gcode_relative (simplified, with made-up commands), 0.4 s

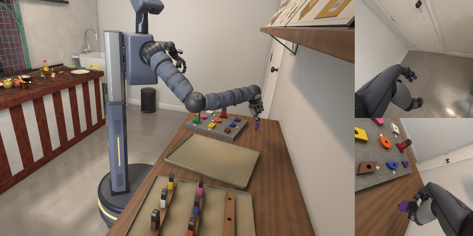R 609 -413 126, 39 -20 -90, 44 90 -1, 13, tips 15 27 124, 15 65 125, 7 45 63, -10 42 56, -22 42 51. L 418 330 242, 0 0 -100, -92 -38 0, 51, tips 15 -13 124, 24 -79 125, 6 -80 125, -10 -40 66, -21 -39 60. Base. Camera -213 -1350 597, 32 86 -39, 94 -33 5

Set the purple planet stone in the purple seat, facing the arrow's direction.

T1 G91 G1 X0.4 Y106.1 Z4.6 A0.0 B0.1 C28.4 S0.0
T2 G91 G1 X0.7 Y-0.9 Z-0.1 A0.0 B0.0 C0.0 S51.6
